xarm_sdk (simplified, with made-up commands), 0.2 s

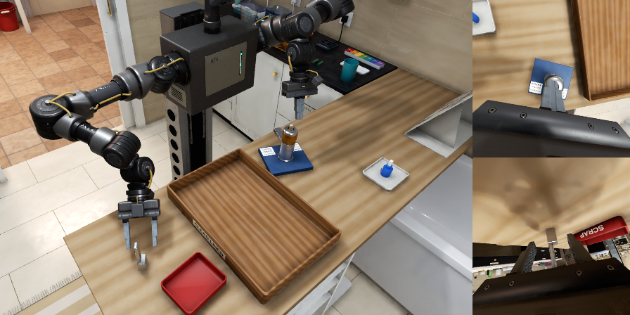R 451 -620 897, 59 -42 -69, 59 81 0, 62. L 489 10 1066, 29 -15 -95, -46 -89 0, 0. Base. Camera 999 -842 1728, -51 54 -67, 70 71 5
right.set_servo_cartesian([450.9, -619.8, 896.6, 179.8, 46.4, 144.0])
right.set_gripper_position(477)
left.set_servo_cartesian([489.1, 10.3, 1065.9, -180.0, -18.9, -27.4])
left.set_gripper_position(0)
base.move(0.0, 0.0, 0.0)

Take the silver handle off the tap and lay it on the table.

right.set_servo_cartesian([443.2, -622.6, 900.1, 179.9, 46.9, 151.4])
left.set_servo_cartesian([488.9, 9.9, 1065.9, -180.0, -18.9, -27.5])
base.move(0.1, 0.0, 0.0)
